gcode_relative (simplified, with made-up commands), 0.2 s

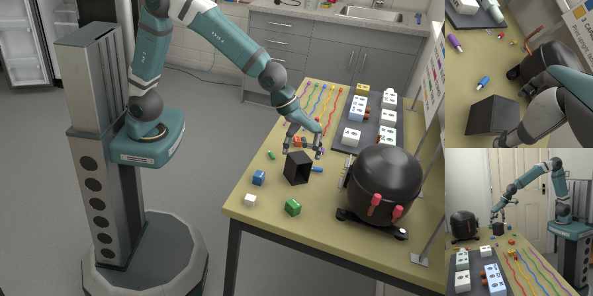R 564 -120 97, -1 -16 -99, 100 -4 0, 51, tips 15 1 125, 15 92 127, 6 44 73. Base. Camera 443 -941 643, -11 82 -57, 98 17 5

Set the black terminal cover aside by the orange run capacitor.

G91 G1 X-0.1 Y-1.1 Z-13.3 A-0.1 B0.1 C0.0 S50.9
M100 (thumb) 0.0 -11.4 -1.1
M100 (index) -0.4 11.2 -1.1
M100 (middle) 0.0 0.0 2.8
